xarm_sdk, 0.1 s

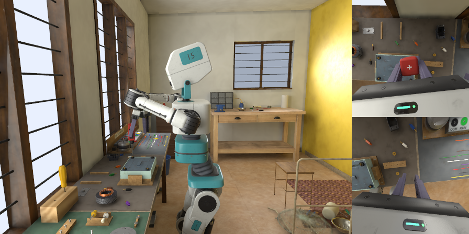R 379 -340 202, 0 0 -100, -23 -97 0, 30. L 433 -92 239, 29 6 -96, 21 -98 0, 42. Base. Camera 43 1364 576, 6 -99 -15, -100 -6 -2
right.set_servo_cartesian([379.3, -340.4, 202.3, 179.8, 0.0, -13.3])
right.set_gripper_position(197)
left.set_servo_cartesian([432.8, -91.8, 238.9, -179.9, -17.0, 11.9])
left.set_gripper_position(277)
base.move(0.0, 0.0, 0.0)

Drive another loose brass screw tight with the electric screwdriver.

right.set_servo_cartesian([379.8, -340.7, 201.8, 179.8, 0.1, -13.3])
left.set_servo_cartesian([432.7, -92.7, 230.0, -180.0, -16.2, 11.8])
left.set_gripper_position(212)
base.move(-0.1, 0.0, 0.0)
